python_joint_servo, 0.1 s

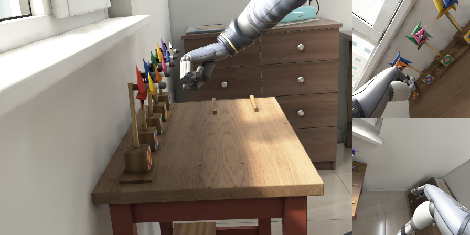R joints 76 49 -50 113 61 -99 50, 544 -226 419, 0 0 -100, 100 0 0, 96, tips 15 -12 123, 21 106 124, 4 106 125, -13 107 122, -28 104 102. L joints 9 76 -42 122 3 -80 87, 432 467 145, 9 37 -92, -82 -50 -28, 0, tips 35 -65 103, 21 -42 64, 5 -41 64, -10 -38 58, -22 -37 55. Torso joints 717. Base. Camera -213 1243 393, 64 -71 -29, -76 -65 -8
right.servo_j([1.335, 0.860, -0.880, 1.965, 1.062, -1.723, 0.871])
right.gripper.move(0.096)
right.move_thumb(0.015, -0.012, 0.123)
right.move_index(0.021, 0.106, 0.124)
right.move_middle(0.004, 0.106, 0.125)
right.move_ring(-0.013, 0.107, 0.122)
right.move_little(-0.028, 0.104, 0.102)
left.servo_j([0.158, 1.323, -0.736, 2.132, 0.045, -1.397, 1.520])
left.gripper.move(0.000)
left.move_thumb(0.035, -0.065, 0.103)
left.move_index(0.021, -0.042, 0.064)
left.move_middle(0.005, -0.041, 0.064)
left.move_ring(-0.010, -0.038, 0.058)
left.move_little(-0.022, -0.037, 0.055)
torso.move(0.717)
base.move(0.000, 0.000, 0.000)

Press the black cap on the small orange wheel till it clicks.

left.servo_j([0.172, 1.330, -0.722, 2.071, 0.073, -1.336, 1.495])
left.move_thumb(0.035, -0.065, 0.102)
left.move_ring(-0.010, -0.037, 0.058)
left.move_little(-0.021, -0.037, 0.055)
base.move(0.000, 0.000, -0.001)
